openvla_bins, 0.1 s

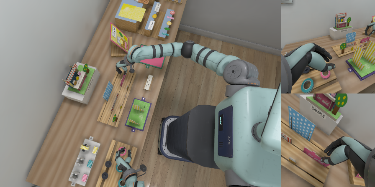R -112 -127 990, 3 53 85, -95 -26 20, 15, tips 13 25 105, 17 53 105, 3 53 105. L -72 286 795, 19 -37 91, 95 29 -8, 15, tips 12 -26 105, 18 -53 105, 4 -53 105. Base. Camera 1809, 0 -28 -96

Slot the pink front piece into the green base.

128 130 129 128 128 128 50 128 128 128 128 128 128 128 128 128 128 128 128 128 128 128 48 128 128 128 128 128 128 128 128 128 128 128 128
